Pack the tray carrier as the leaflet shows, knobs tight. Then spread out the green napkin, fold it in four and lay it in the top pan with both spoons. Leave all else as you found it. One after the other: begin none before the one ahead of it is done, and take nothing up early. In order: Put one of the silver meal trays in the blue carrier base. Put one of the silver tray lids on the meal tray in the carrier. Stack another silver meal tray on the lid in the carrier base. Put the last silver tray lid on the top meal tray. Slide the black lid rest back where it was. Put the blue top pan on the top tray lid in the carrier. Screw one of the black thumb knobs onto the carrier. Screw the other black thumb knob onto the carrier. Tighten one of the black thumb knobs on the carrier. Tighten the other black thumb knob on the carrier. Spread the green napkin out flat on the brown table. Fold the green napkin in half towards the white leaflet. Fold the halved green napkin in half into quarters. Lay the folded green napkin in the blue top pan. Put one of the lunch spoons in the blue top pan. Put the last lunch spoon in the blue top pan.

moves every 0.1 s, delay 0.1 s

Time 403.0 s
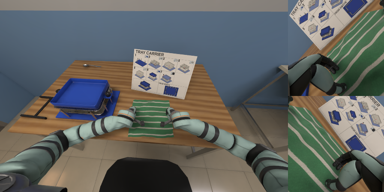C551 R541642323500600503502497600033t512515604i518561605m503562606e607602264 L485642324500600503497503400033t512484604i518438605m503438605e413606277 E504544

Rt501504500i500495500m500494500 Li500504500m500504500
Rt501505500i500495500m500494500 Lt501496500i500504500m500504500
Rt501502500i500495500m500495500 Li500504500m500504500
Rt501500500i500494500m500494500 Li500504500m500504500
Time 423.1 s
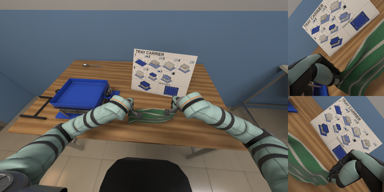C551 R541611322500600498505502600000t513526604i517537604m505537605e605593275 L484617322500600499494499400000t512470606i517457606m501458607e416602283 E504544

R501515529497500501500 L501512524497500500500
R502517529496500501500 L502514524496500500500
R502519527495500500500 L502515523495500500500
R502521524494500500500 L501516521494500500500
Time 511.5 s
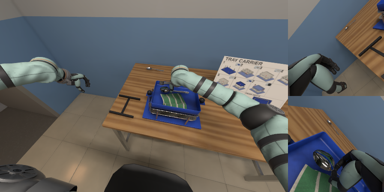C548 R543612361499600493521507597000t516532590i516542591m506537553e592569288 L418590349500600500484500401032t512483605i518438605m504438606e378527264 E512541

hold
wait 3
R501498499
R502498499
hold
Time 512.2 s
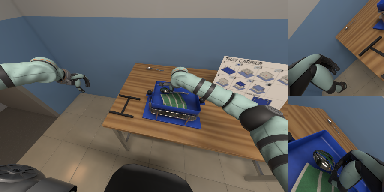C548 R543613361499600493521507597000t516532590i516542591m506537553e592569288 L418590349500600500484500401032t512483605i518438605m504438606e377527264 E512541

hold
hold
R501500499
R501502499
R501503498
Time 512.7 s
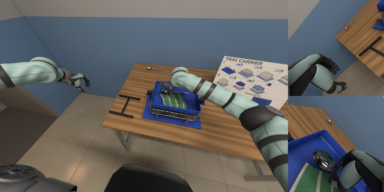C548 R543613362499600493521507597000t516532590i516542591m506537553e592570288 L418590349500600500484500401032t512483605i518438605m504438606e377527264 E512541

R501502498t501510493i501494497
R501501499t500504498i500498499
Rt500499500i499500500
Ri499501500
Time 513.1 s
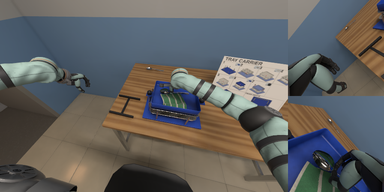C548 R543615362499600493521507597000t515532591i516542591m506537553e592570288 L418590349500600500484500401032t512483605i518438605m504438606e377527264 E512541

Rt501498500i500502501
Rt501498499i500502500
Rt500494500i499507500m500500501
Rt499490500i498514499m500499505
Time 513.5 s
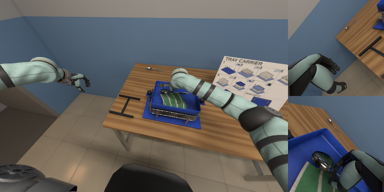C548 R543615362499600493521507597000t516529590i516545592m506537553e592570288 L418590349500600500484500401032t512483605i518438605m504438606e377527264 E512541

Rt499492501i499511500m500500505
Rt499497500m500500505
R500497498i500502500m500500505
R500492499
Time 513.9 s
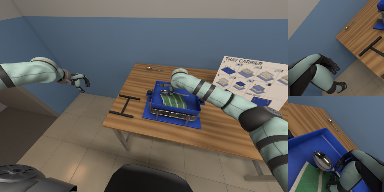C548 R543615362499600493521507597013t514521591i515557592m506537558e592570288 L418590349500600500484500401032t512483605i518438605m504438606e377527264 E512541

R501485499t500499500m500500503
R502478498i500501500
R504472498
R509464496
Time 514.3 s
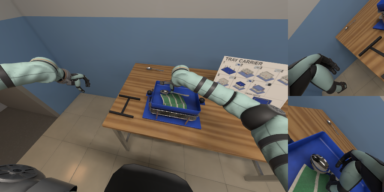C548 R543608361499600494521507597013t514521591i515557592m506537562e593566288 L418590349500600500484500401032t512483605i518438605m504438606e377527264 E512541

R516459494500501499500
R527465488502503499500
R538476482503504499500
R545487478504506498500
